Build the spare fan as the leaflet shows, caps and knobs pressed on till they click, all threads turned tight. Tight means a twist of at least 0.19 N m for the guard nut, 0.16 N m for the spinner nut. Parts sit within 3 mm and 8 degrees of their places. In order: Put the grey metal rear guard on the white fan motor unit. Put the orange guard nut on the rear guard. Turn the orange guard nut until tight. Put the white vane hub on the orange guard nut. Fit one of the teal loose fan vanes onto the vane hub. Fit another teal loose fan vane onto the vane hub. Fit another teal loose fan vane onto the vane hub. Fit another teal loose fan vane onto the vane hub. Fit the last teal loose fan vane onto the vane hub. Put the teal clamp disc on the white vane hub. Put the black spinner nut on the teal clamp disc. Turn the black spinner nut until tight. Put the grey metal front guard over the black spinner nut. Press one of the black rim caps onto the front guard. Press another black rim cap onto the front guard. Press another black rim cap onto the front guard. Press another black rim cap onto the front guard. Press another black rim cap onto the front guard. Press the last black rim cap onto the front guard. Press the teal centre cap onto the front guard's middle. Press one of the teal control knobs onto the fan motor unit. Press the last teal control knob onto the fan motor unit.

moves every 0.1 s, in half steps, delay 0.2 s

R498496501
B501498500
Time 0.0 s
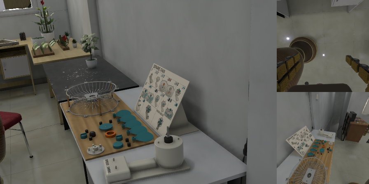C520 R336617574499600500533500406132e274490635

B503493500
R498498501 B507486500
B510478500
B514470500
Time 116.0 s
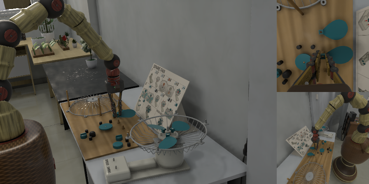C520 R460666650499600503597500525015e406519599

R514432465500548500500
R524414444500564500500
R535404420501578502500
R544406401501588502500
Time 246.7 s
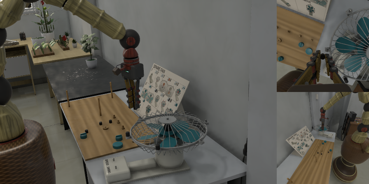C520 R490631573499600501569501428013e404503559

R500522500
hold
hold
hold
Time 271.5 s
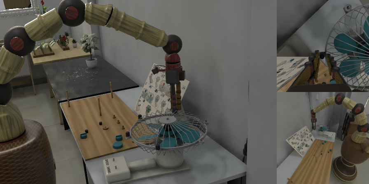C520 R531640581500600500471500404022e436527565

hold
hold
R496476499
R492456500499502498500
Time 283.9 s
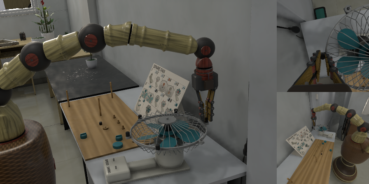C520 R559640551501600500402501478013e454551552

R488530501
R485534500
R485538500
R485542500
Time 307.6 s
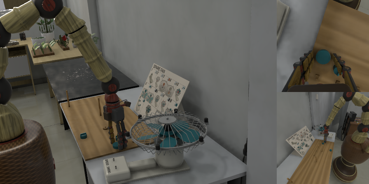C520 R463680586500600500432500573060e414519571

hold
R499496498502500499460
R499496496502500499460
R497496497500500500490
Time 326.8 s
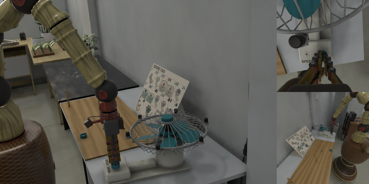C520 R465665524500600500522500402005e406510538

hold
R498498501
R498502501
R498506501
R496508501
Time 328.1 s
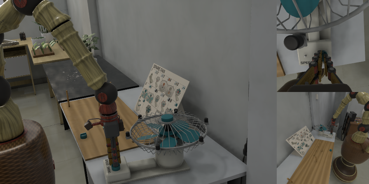C520 R465667524500600499522499402005e408511538

hold
hold
hold
hold
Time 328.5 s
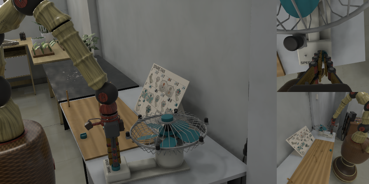C520 R465667524500600500522500402005e408511538

hold
R496496501
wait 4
R494494500
hold
hold
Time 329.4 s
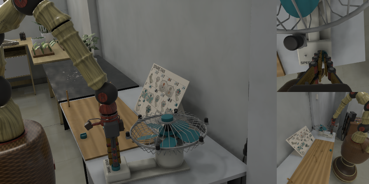C520 R465667524500600500522500402005e407511538

R498496501
R498496501500500500500
hold
hold
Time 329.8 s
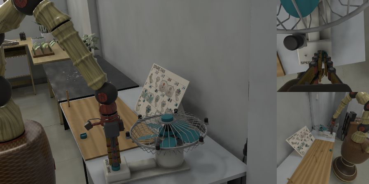C520 R465667524500600500522500402005e407511538

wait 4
R498496501500500500511
hold
hold
hold
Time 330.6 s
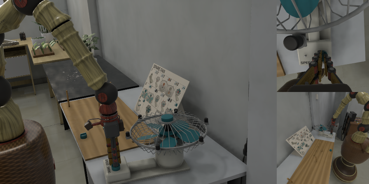C520 R465667524500600500522500402005e407511538

hold
hold
hold
hold
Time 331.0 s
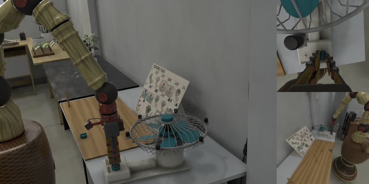C520 R465667524500600500522500402017e407511538

R496484501
R493468504
R491454515
R488452532500498500500
R478452566500496500500
R468456598500494500500
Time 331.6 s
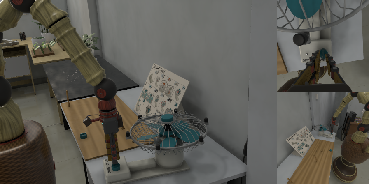C520 R464661525500600500522500402017e402507540

R456462623501492502500
R449472634502492501500
R443482635502492501500
R438488634502492501500
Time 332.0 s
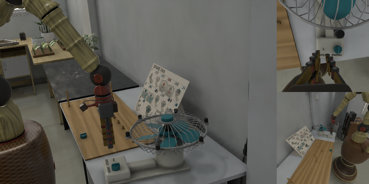C520 R458653545500600499526499404017e391501551

R434494633502492501500
R430498633502492501500
R425506630504492501500
R424510626504492501500
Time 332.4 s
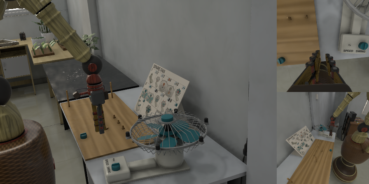C520 R448651569500600499531499405017e384498558

R420518621504492501500
R417524617503492503500
R419536608503492503500
R426544596504492501500
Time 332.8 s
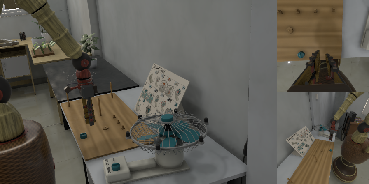C520 R433653595501600499536498407017e379498566

R443548567504494501500
R465544538
R485540514
R497536503
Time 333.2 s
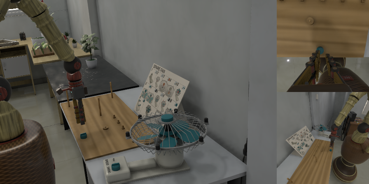C520 R418662614501600499541498409017e379502578

R499522498502498501500
hold
hold
hold
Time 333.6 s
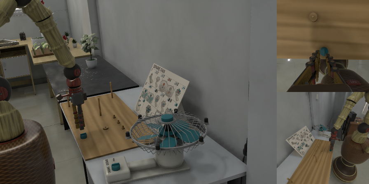C520 R417669616500600499542500409017e383506583

hold
hold
hold
R501498498
R501498496
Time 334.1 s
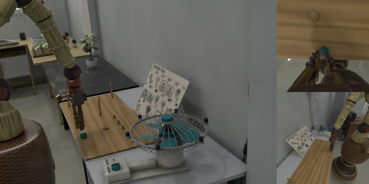C520 R417669616500600500542500409017e383506583

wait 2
R499496498
hold
R501502498
R503518497500498500500
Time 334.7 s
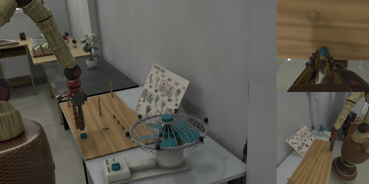C520 R417669616500600500542500409017e384506583

R505532497
R505538497
R501530496
R499514496
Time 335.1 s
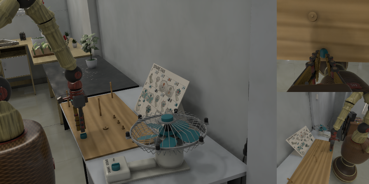C520 R418674616500600500543500410017e388510586

hold
hold
R498500499500500500492
R498500499500500500492
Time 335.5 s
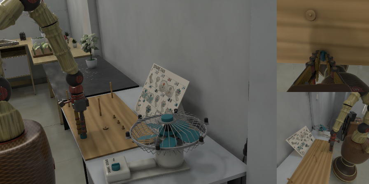C520 R418677616500600500543500410017e389511587

R497500497500500500492
hold
hold
hold
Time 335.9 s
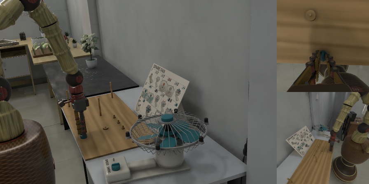C520 R418677616500600500543500410017e389511587

R499500498502500499489
hold
hold
hold
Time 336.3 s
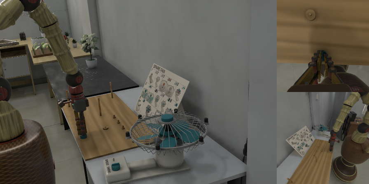C520 R418677616500600500543500410006e389511587

hold
hold
hold
hold
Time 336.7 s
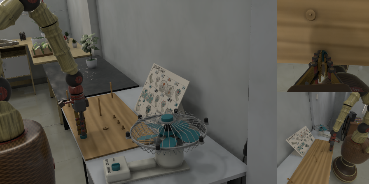C520 R418677616500600500543500410005e389511587

hold
hold
R499482498500500500500
R499466498
R503456495
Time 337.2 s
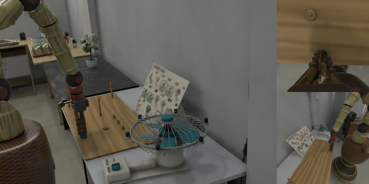C520 R418677616500600500543500410005e388511587

R505458486500502500500
R519450472500504500500
R535440453500506500500
R553436428500508500500
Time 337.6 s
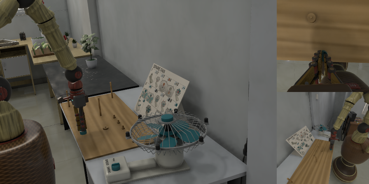C520 R419669614500600500542500409005e384505580

R565442408498508501500
R572450396498508501500
R574460389498510499500
R571470384498510499500
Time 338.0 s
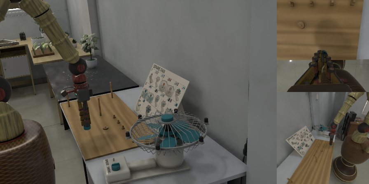C520 R430658600499600502538502407005e382500568

R568476381496510499500
R567482377496508499500
R564488375496508499500
R559496372498508499500
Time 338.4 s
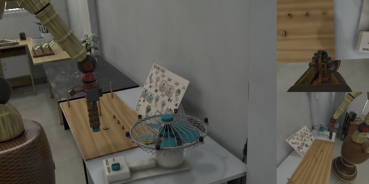C520 R443652580499600502532502405005e384499561

R555502374498510499500
R551514381497510497500
R542524394495508497500
R527532424496506499500
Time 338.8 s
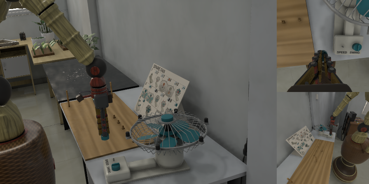C520 R456652552499600502525502403005e393501550

R517534454
R507534480
R500530494
R496518501
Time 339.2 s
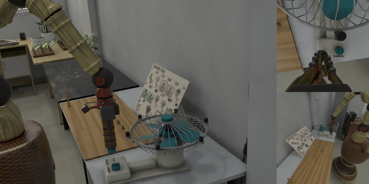C520 R462659538499600501522501402005e400505545

hold
hold
hold
hold
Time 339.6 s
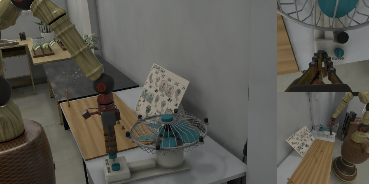C520 R462662538500600500522500402005e402507545

R500498500
hold
R498498501
hold
hold
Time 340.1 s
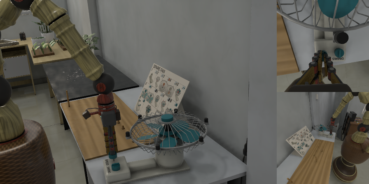C520 R462662538500600500522500402005e402507545

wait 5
R496496501
hold
hold
hold
R500500500
R500502500
R500504500
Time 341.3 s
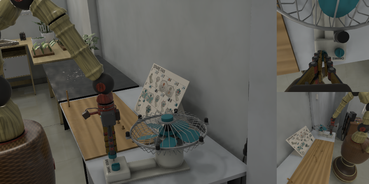C520 R462662538500600500522500402005e402507545

R498504501
R498506501
R498508501
R498506501
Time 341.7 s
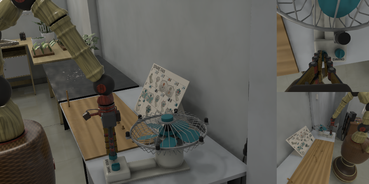C520 R462664538500600500522500402005e403508545

hold
hold
hold
R498498501
R498504501
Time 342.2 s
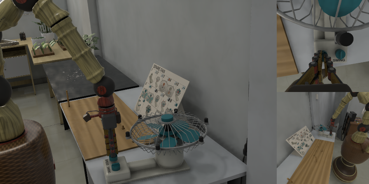C520 R462665538500600500522500402005e404508545

R496508501
R496508501
R496508501
R496508499
R494512500
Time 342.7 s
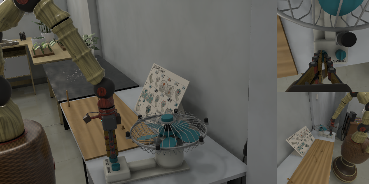C520 R462667538500600500522500402005e405509545

R494516500
R494520500
R492526500
R492530500
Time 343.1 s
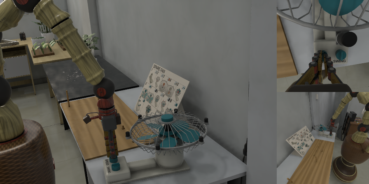C520 R462667538501600500522500402005e406509545

R498496499
hold
hold
hold
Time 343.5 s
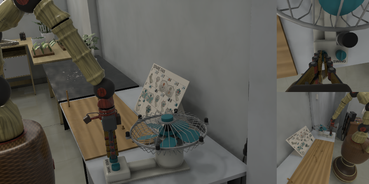C520 R462667538500600500522500402005e406509545

hold
hold
R496494499
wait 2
R498496501500500500500
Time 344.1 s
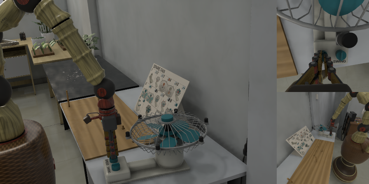C520 R462667538500600500522500402005e405509545

hold
hold
hold
R498496499500500500511
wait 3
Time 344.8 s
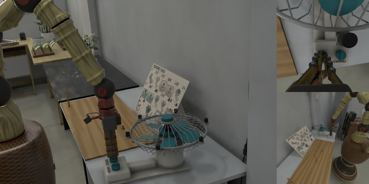C520 R462667538500600500522500402005e405509545

R498498501
hold
hold
hold
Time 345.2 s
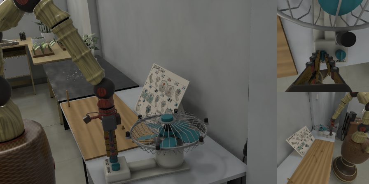C520 R462667538500600500522500402017e405509545

R498478501
R498454501
R500420500
R499402498500502500509
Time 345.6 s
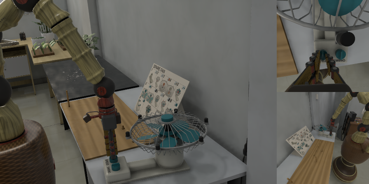C520 R462663538500600500522500402017e402507545

R505398497
R509410495501500502523
R515422494
R516426492500500500537
